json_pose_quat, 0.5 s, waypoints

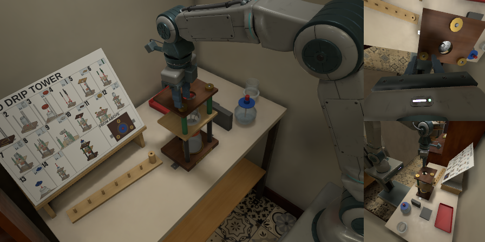R 566 62 308, 0 0 -100, 30 -95 0, 38. Camera 88 473 844, 54 -46 -70, -69 -72 -7
{"arm": {"position": [0.566, 0.062, 0.308], "rotation": [0.001, -0.989, -0.151, 0.002], "gripper": 0.038}}

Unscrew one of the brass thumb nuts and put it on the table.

{"arm": {"position": [0.565, 0.063, 0.283], "rotation": [0.004, -0.989, -0.151, -0.001]}}
